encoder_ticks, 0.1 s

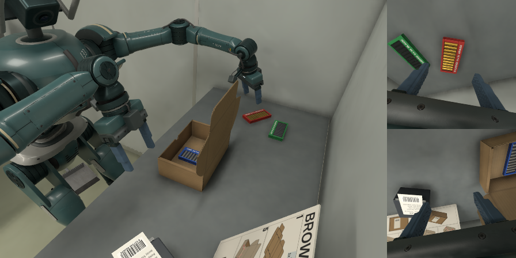R joints 103 41 -82 122 -93 97 -96, 418 -132 200, 34 -2 -94, 8 100 1, 78. L joints 100 49 -102 68 -99 80 -116, 604 420 120, 23 22 -95, -69 72 0, 80. Torso joints 333. Base. Camera 682 -477 596, -28 75 -60, 93 37 3
3217,2519,1115,3434,989,3146,957,78,3188,2606,888,2826,921,2959,731,80,333,0,0,2048

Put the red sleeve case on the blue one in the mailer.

3216,2519,1114,3435,988,3146,957,78,3134,2561,884,2726,910,2906,739,80,333,0,0,2048
